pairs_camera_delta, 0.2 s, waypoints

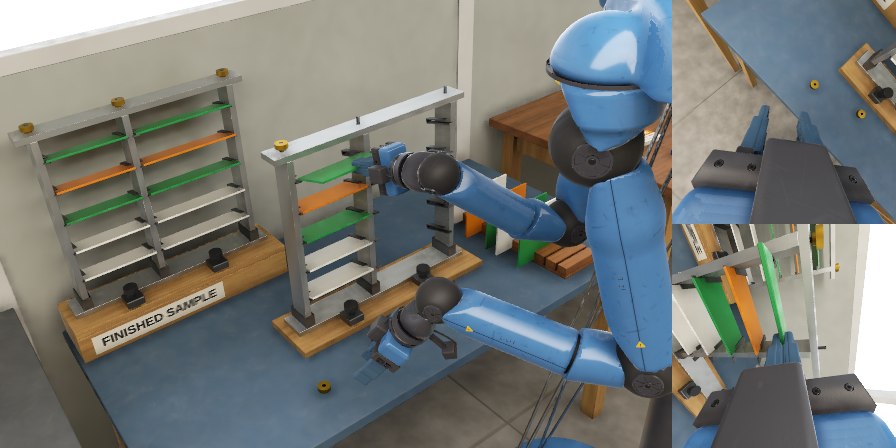R 51 -120 1407, -60 -13 79, -21 -92 -32, 4. L 56 256 1238, -48 60 63, 30 -56 77, 42. Base. Camera 1074, -7 -85 -52

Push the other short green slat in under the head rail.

R: position x=-3 y=-1 z=+7 rotation rx=+0.0 ry=+0.2 rz=+0.1 grip=-4 | L: position x=+0 y=+0 z=+0 | base forward=+0 left=+0 turn_left=+0.0
